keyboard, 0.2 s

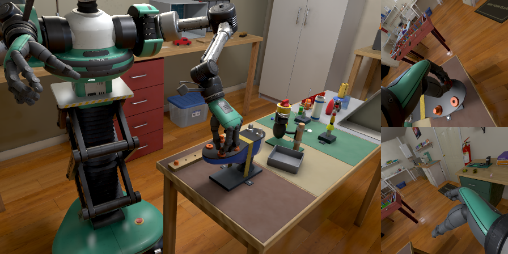R -253 205 557, 81 54 -25, -26 -6 -96, 96, tips 15 -12 123, 21 106 124, 4 106 125, -13 107 122, -28 104 102. L 113 444 729, -1 100 1, -70 -1 71, 6, tips 16 -37 124, 23 -57 125, 6 -59 125, -10 -40 59, -21 -40 53. Base. Camera 614, 2 46 89, 100 -5 0

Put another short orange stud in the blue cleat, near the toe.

L> d1 w1 e19 x6 thumb -1 -1 0 ring 0 0 -1 little 0 -1 -1
